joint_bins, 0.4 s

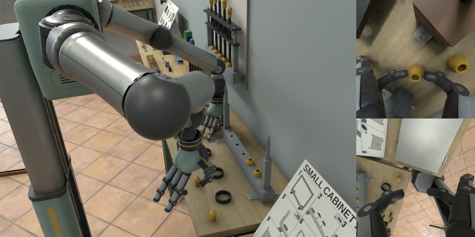R joints 81 69 -107 136 -73 -21 -48, 315 -296 999, 0 0 -100, -93 -37 0, 44, tips 0 -32 129, 23 96 135, 0 30 131, -23 102 129. L joints 58 26 -94 34 -58 0 -44, 571 339 780, -3 -3 -100, 79 61 -4, 29, tips 0 24 128, 23 -98 133, 0 -22 131, -23 -98 133. Torso joints 910. Base. Camera 178 -1009 1618, 14 87 -48, 98 -20 -8

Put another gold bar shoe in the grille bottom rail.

128 128 128 128 128 128 128 89 128 128 128 128 128 128 128 128 128 128 128 128 128 127 128 127 128 129 128 22 128 125 126 128 132 132 128 134 124 128 132 132 128 128 128 128
